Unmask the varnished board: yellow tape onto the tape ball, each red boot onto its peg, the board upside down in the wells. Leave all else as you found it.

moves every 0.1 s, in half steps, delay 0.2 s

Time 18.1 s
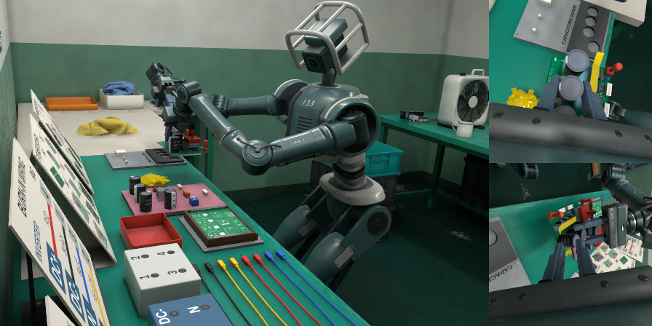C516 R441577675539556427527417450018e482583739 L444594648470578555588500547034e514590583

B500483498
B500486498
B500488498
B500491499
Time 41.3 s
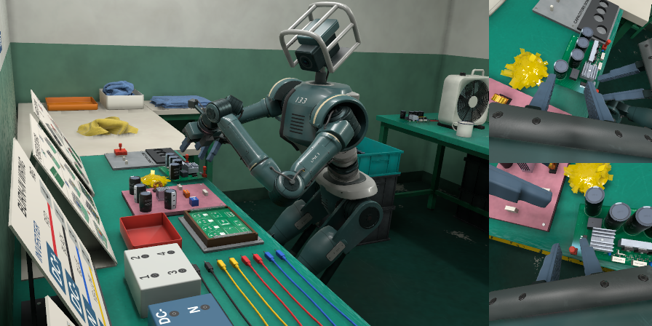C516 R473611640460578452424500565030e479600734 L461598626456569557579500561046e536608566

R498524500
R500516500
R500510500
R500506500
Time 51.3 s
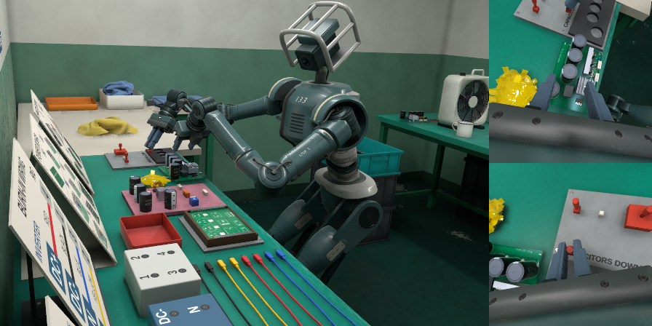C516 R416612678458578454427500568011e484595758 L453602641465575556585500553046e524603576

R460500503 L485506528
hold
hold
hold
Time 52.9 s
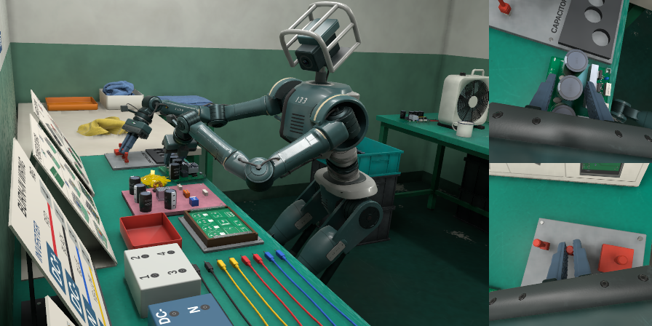C516 R394618677457578454427500569011e479593744 L444620658470578555588500548046e518606591

L500500500500500500460
L500500500500500500460
L500500500
hold
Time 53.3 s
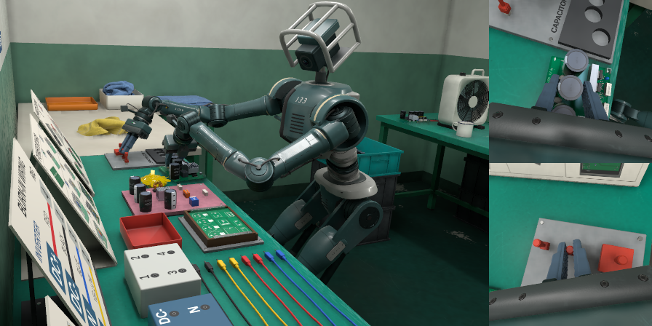C516 R394618677457578454427500569011e479593744 L444620658470578555588500548035e518606590

hold
hold
hold
R500506500502500500516
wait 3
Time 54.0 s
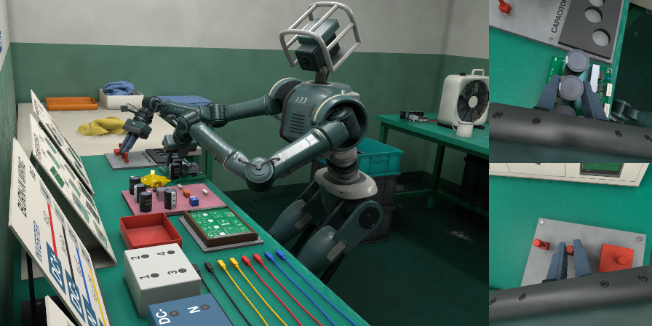C516 R395618677457578455427500569016e479593744 L444620658470578555588500548034e518606590

R502486502 L500490500
R507464505 L500470500
R519444508498494500500 L500446500
R537438506498482500500 L502432500
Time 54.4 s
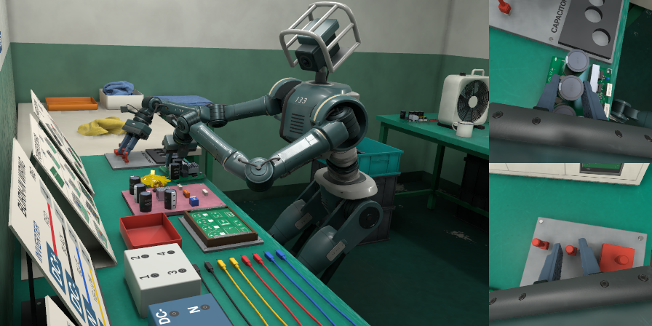C516 R395618677457578455427500569027e478593744 L444620658470578555588500548034e518606590

R553442502498472500500 L500432502498502504500
R559446501496468500500 L499438506496504515500
R561448503496466500500 L497452510495506523500e496490500
R563450502496464500500 L495472513494508531500
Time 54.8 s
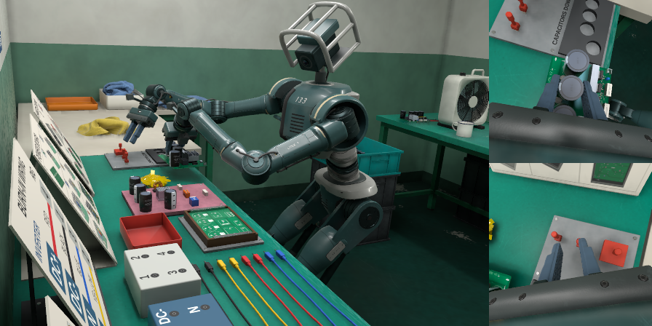C516 R402606678462578449420500560027e479589749 L444607658469578555588501547034e515599590

R563448500496464502500 L494486515492510535500
R563450502498466502500 L494492515490510535500
R563450502498466500500 L496494515492510535500
R563450502496466500500 L496496515492510535500
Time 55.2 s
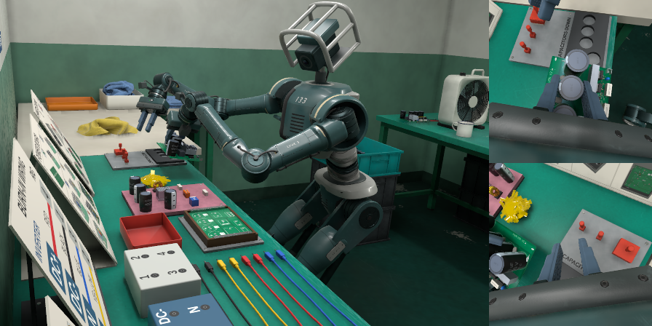C516 R415595679476576439407500537027e481587755 L443600661456572553588523542034e515599590

R559454501496468500500 L496496515492510535500
R551460504498472500500 L498496516492510535500
R535472504498480500500 L498496514492510537500
R516488500500490500500 L498496516490510537500
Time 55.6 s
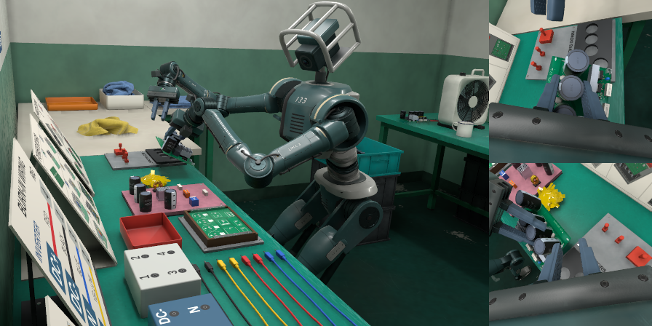C516 R429584679491574434401499513027e481585758 L441600665442562553581548533034e517603588

R504498500 L496494517490510535500
L498494516492510535500
L498496516492510535500
L498496516492510537500
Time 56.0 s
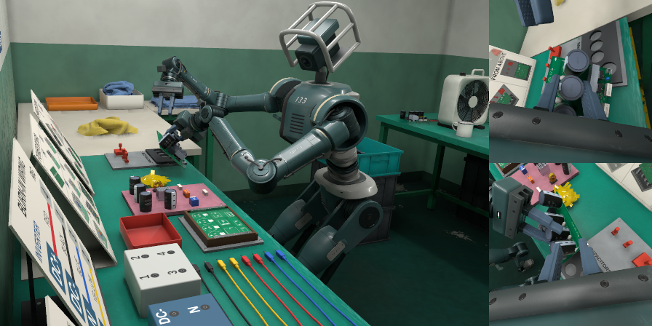C516 R434581680497574433400499504027e481583758 L440599668430548554567571523034e520606586

L500496518492510537500
L500494518492510535500
L500494518490510535500
L500494516490510537500
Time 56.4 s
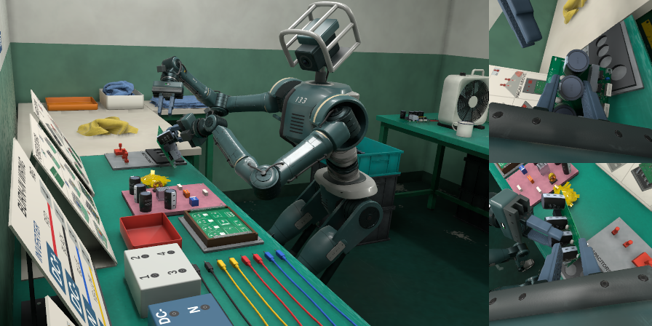C516 R433581680497574433400499504027e481583758 L440598672424531557546588515034e523611585

L500494516492510537500
L500494516492510535500e516528514
L502496516492510533500e519534520
L502494516494508531500e514528518
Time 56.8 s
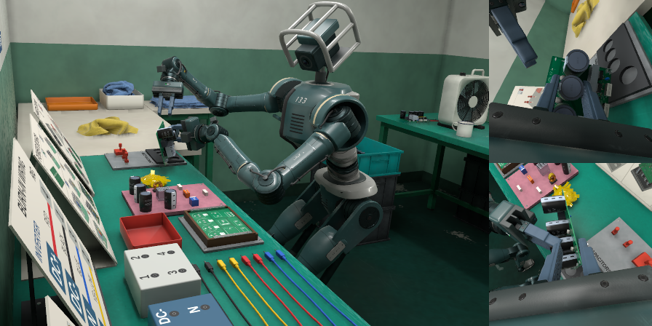C516 R433581680497574433400499504027e481583758 L440597675422513561521598506034e526614585

L501496510494504521500e510518513
L500496504497502510500
R500498500
hold
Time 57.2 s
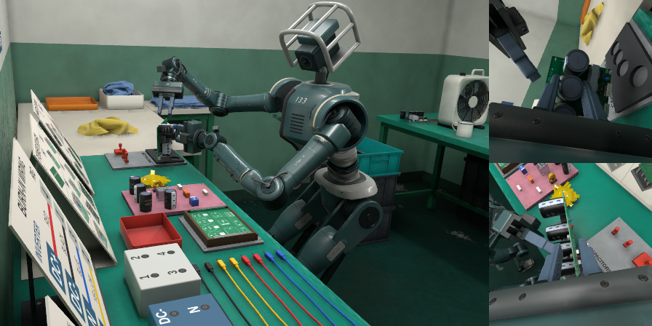C516 R433581680497574433400499504027e481583758 L440597678424500565501600500034e529620589

hold
R500518486498502500500
R501534472
R500538470498502500500
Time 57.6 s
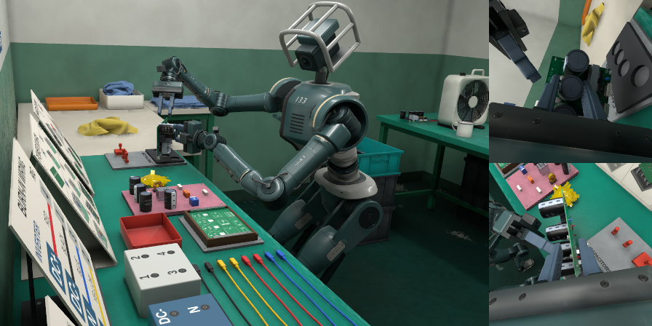C516 R433581679497574433400499504027e481583758 L440597679425500566499600500034e529620589

R499528474
R500520482
R499514488
R499506494
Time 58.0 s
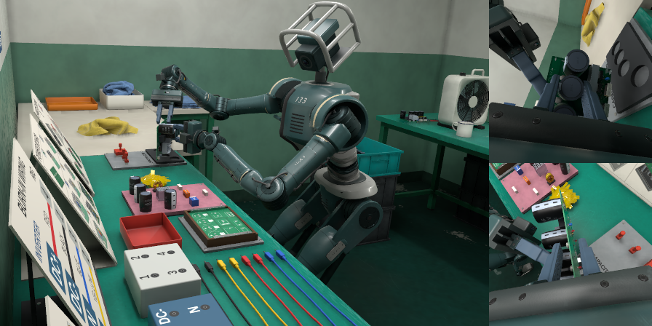C516 R433588673496573432400499505027e481587756 L440597679425500566499600500034e529620589

hold
hold
R502500500500500500473
hold
hold
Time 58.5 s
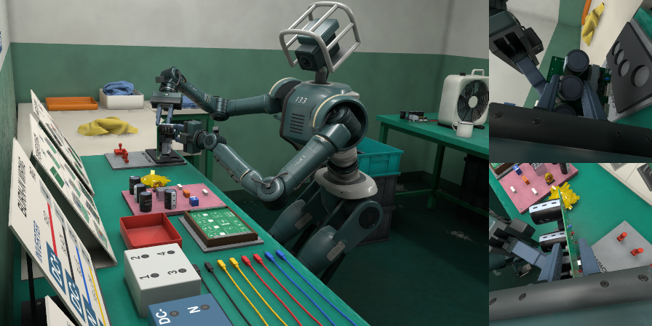C516 R433589672496573432400499505027e481588756 L440597679425500566499600500034e529620589

hold
hold
hold
hold
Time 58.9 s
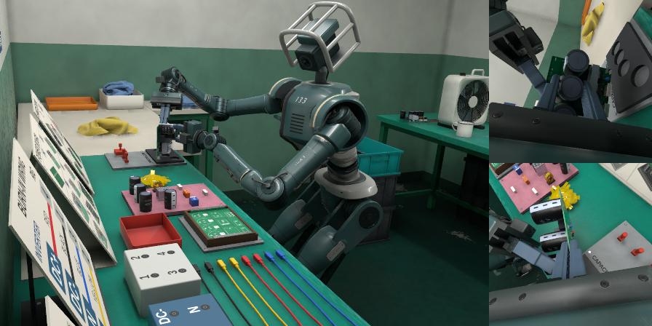C516 R433589672496573432400499505001e481588756 L440597679425500566500600500034e529620589

hold
L502500500500500500514
hold
hold
hold
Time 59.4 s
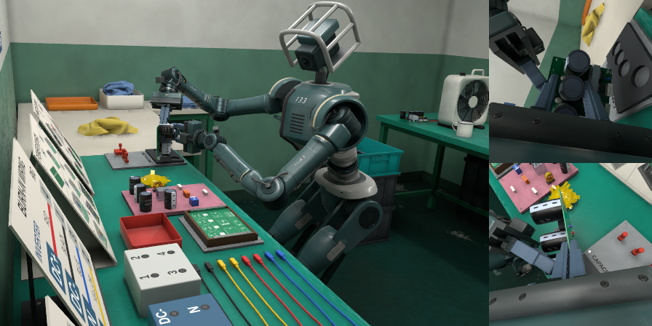C516 R433590672496574432400499505001e481588756 L440597679425500566500600500043e529620589

R500494500500500500500 L513502488
L535500470e536524482
R500500504499498506500 L551500452503500496500e553536475
R499506510496496517500 L555500441508498485500e556526463
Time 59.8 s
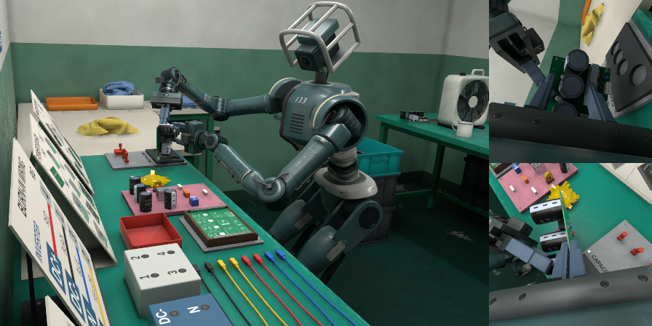C516 R433590672496574433400499505001e481588755 L442597677425500566500600500048e530620588

R498510518495494525500 L546500444513498476500e543512458
R499510522494492531500 L533500454517498472500
R499514526494492535500 L520500465518498470500
R499514526494492537500 L511498474518498468500
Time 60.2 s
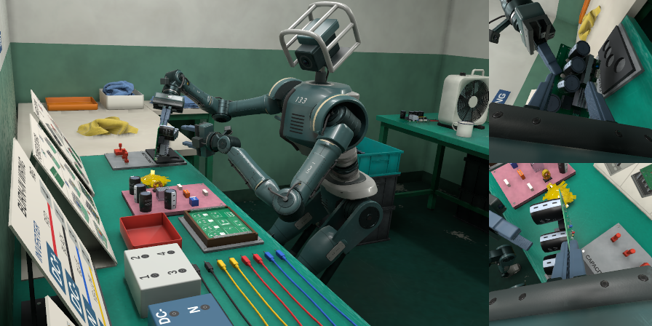C516 R433591675488571431401485502001e483590759 L453597665424505565512599507048e541626581

R499514524492492535500 L508498481516498468500
R499514524492492535500 L506500483516496468500
R499514526494492535500 L504500485518496470500
R501512526494490535500 L505498487518498470500
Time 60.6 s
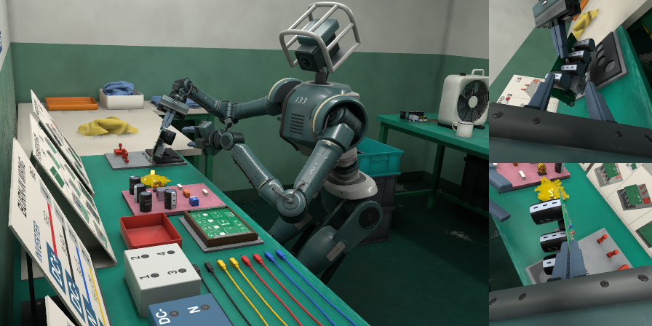C516 R432595680474562426409459498001e491595769 L455597660425514565535592520048e543625578

R501514524494490535500 L505500487518498468500
R501512524492492535500 L505498487516498468500e493488493
R501512524492492535500 L503498490516498470500e491484489
R501512526494492537500 L503498488516496470500
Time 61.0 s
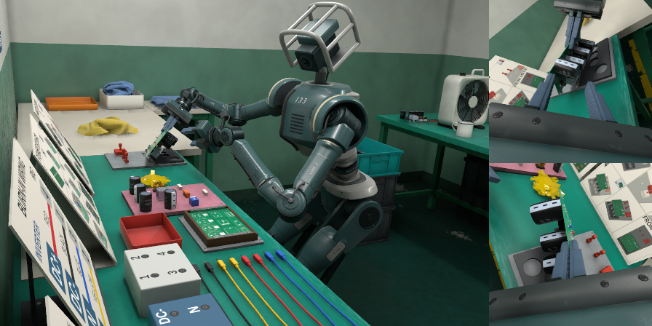C516 R432599685464550422423436494001e500598778 L456597657428523566555577533048e542625578

R501512524494492537500 L503500490518496468500
R501512524494492535500 L503498492518498468500
R503512524494490535500 L503498490516498468500
R503512524492490537500 L503498490516498470500
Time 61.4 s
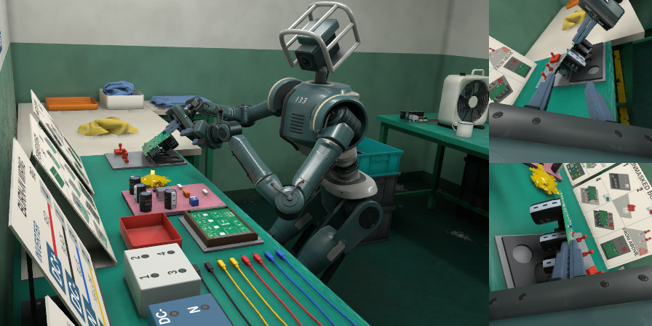C516 R432601691457536417444417494001e510600785 L457596654433530568570557544048e540623577

R503512524492490537500 L503498490518496470500
R503514524494492537500 L503498492518496468500
R505512524494492537500 L503498492516498468500
R505512524494492537500 L505498491516498470500
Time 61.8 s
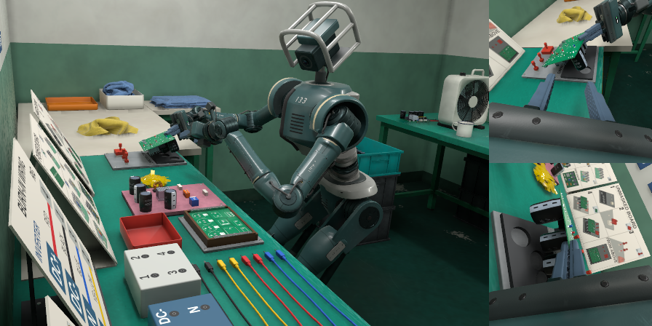C516 R433604696456520413468405495001e518607786 L457596652440536571579532551048e539621577

R505510522494492535500 L503498490517498472500
R504510520494492531500 L503498492515498474500
R504508514495494523500 L501498494510498483500
L502498498
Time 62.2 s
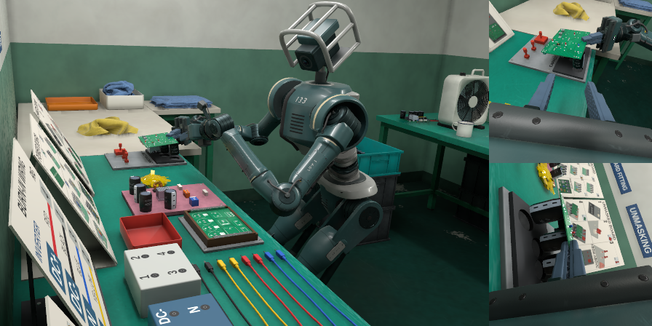C516 R434607701458505410493400498001e525619780 L458596650447539575583507555048e537620577

L502500500500500498500
hold
hold
hold
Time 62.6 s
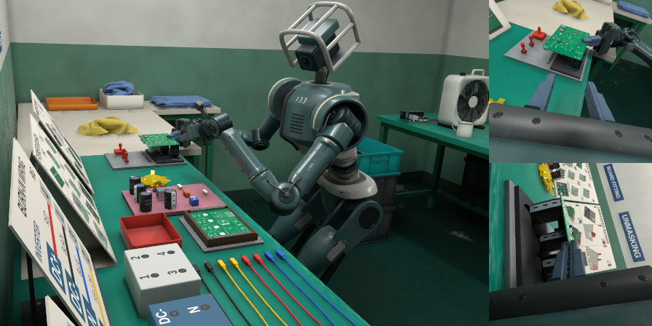C516 R434608703459501409500400499001e527624776 L458595650449540576583500556048e537620577

hold
R500494498
hold
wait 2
R506498501498500502500
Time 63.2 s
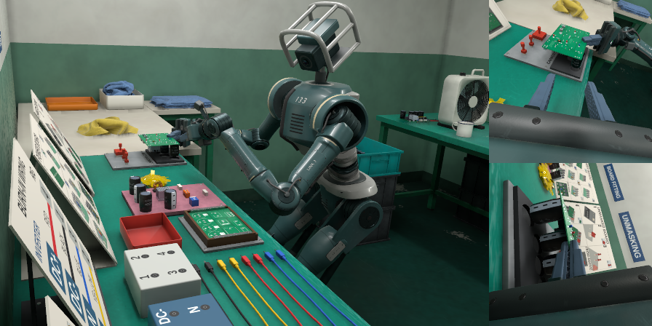C516 R434608702459501409500400499001e526624777 L458595650449540576583500556048e536619577

R510500503498498504500
R512500503498496504500
R510502503498496502500
R506504503
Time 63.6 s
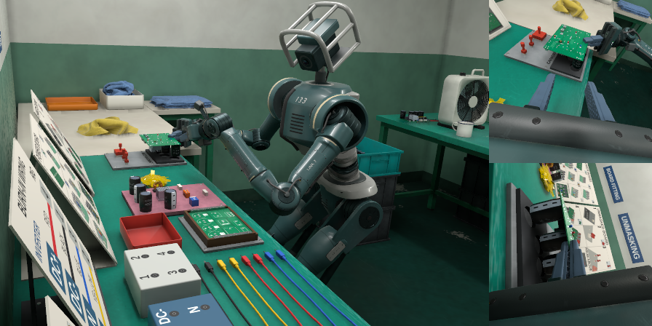C516 R436608703460500408501400499001e527624777 L458595650449540576583501556048e536619577

R504506502
R502510500
R500512498
R500510500
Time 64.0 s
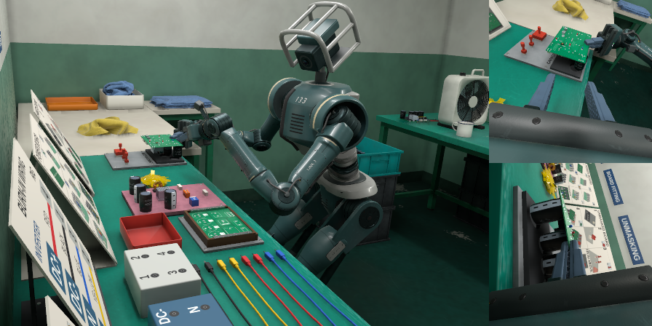C516 R437610703461500408502400499001e529625776 L458595650449540576583501556048e536619577

R500510500
R500510500
R500512498
hold
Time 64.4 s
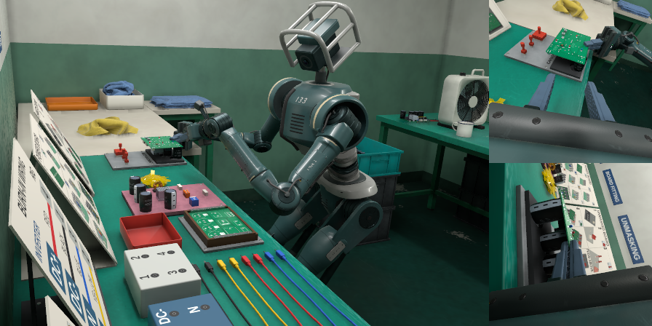C516 R437611703461498408502400501001e529626775 L458595650449540576583501556048e536619577

hold
R500500498
R500490498500500500500
R491488495
R481492494500502502500
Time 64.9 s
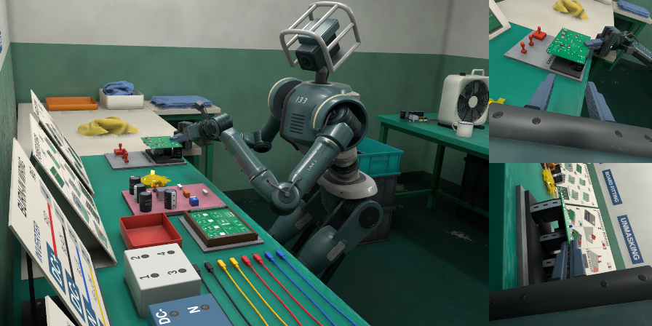C516 R437611703461499408502400501001e529626775 L458595650449540576583501556048e537620577

R485502496
R496504498
R500506500
R500510500
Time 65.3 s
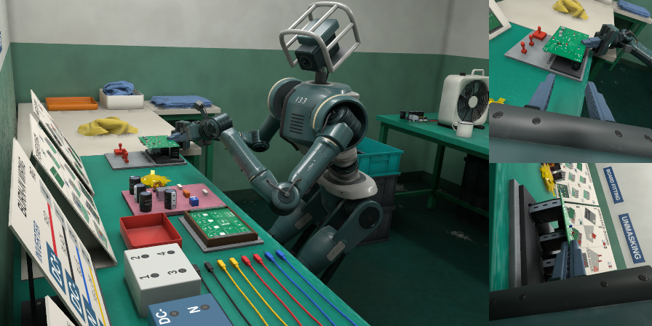C516 R434610702460499408501400500001e527625775 L458595650449540576583500556048e536620577

R500510500
R502506500
R502504500
hold
